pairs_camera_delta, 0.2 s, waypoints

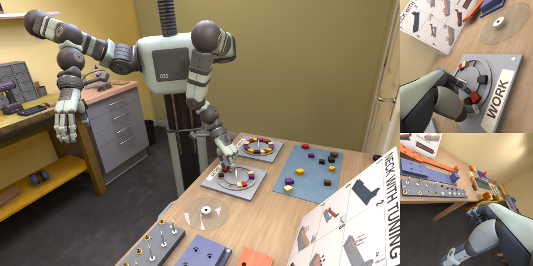R -332 -5 667, 9 90 43, 1 43 -90, 81, tips 13 -10 103, 18 89 104, 3 90 105, -11 90 102. L 98 125 874, 9 90 44, -58 -31 75, 16, tips 13 -20 104, 13 -58 105, 5 -38 52, -8 -35 47. Base. Camera 526, -9 -90 -43

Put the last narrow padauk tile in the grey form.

R: position x=+0 y=+0 z=+0 rotation rx=+0.0 ry=+0.0 rz=+0.1 | L: position x=+0 y=-2 z=-1 grip=+1 thumb thumb_x=+0 thumb_y=+0 thumb_z=+0 index index_x=+0 index_y=-1 index_z=+0 middle middle_x=+0 middle_y=+0 middle_z=+1 ring ring_x=+0 ring_y=+0 ring_z=+0 | base forward=+0 left=+0 turn_left=+0.0
